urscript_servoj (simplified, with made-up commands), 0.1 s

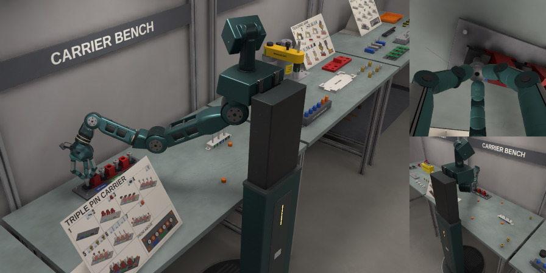R joints -40 58 58 26 -85 142, 515 426 85, 0 0 -100, -13 -99 0, 14, tips 0 -16 152, 13 8 152, -13 7 152. Torso joints 630. Base. Camera -882 1165 1174, 59 -62 -52, -73 -69 -1
servoj([-0.6952, 1.0101, 1.0098, 0.4534, -1.4838, 2.4853])
rq_move(231)
set_thumb([0.000, -0.016, 0.152])
set_index([0.013, 0.008, 0.152])
set_middle([-0.013, 0.007, 0.152])
set_torso([0.630])
set_base([0.000, 0.000, 0.0000])

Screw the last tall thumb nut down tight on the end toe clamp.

servoj([-0.7347, 0.9521, 1.1244, 0.2213, -1.4114, 2.8443])
set_thumb([0.000, -0.015, 0.152])
set_middle([-0.013, 0.008, 0.153])
